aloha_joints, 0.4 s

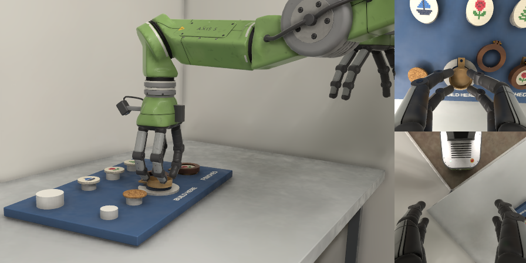R joints -30 -36 95 56 113 156 53, 388 -18 210, 0 0 -100, 0 100 0, 126, tips 18 -74 147, 18 74 147, -18 74 147, -18 -74 147. L joints 30 -10 68 35 37 -113 141, 459 418 52, 0 0 -100, 70 -71 0, 23, tips 19 19 146, 18 -20 146, -18 -20 146, -18 22 147. Torso joints 766. Base. Camera -307 670 272, 91 -39 -17, -39 -92 3
[0.529, -0.178, 1.182, 0.612, 0.653, -1.979, 2.468, 0.18, 0.019, 0.019, 0.146, 0.018, -0.020, 0.146, -0.018, -0.020, 0.146, -0.018, 0.022, 0.147, -0.528, -0.628, 1.666, 0.984, 1.970, 2.725, 0.927, 1.00, 0.018, -0.074, 0.147, 0.018, 0.074, 0.147, -0.018, 0.074, 0.147, -0.018, -0.074, 0.147, 0.766, 0.000, 0.000, 0.000]

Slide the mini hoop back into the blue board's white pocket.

[0.534, -0.179, 1.173, 0.615, 0.649, -1.966, 2.456, 0.06, 0.019, 0.015, 0.144, 0.018, -0.010, 0.143, -0.018, -0.012, 0.143, -0.018, 0.011, 0.143, -0.527, -0.627, 1.665, 0.983, 1.970, 2.726, 0.927, 1.00, 0.018, -0.074, 0.147, 0.018, 0.074, 0.147, -0.018, 0.074, 0.147, -0.018, -0.074, 0.147, 0.766, 0.000, 0.000, 0.000]
